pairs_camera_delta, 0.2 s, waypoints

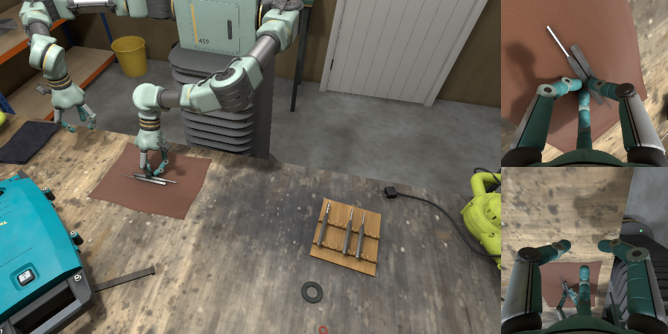R -554 -141 1030, -1 67 74, 71 -52 48, 48, tips 0 -32 147, 28 16 146, -28 16 146. L -320 16 1014, -11 90 42, -23 39 -89, 12, tips 0 15 147, 11 -7 146, -11 -7 146. Base. Camera 787, 1 -67 -74

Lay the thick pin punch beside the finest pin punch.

R: position x=+0 y=+0 z=+0 grip=+1 thumb thumb_x=+0 thumb_y=-1 thumb_z=+0 index index_x=+0 index_y=+0 index_z=+0 middle middle_x=+0 middle_y=+0 middle_z=+0 | L: position x=+0 y=+0 z=+0 grip=+7 thumb thumb_x=+0 thumb_y=+2 thumb_z=+0 index index_x=+4 index_y=-1 index_z=+1 middle middle_x=-4 middle_y=-1 middle_z=+1
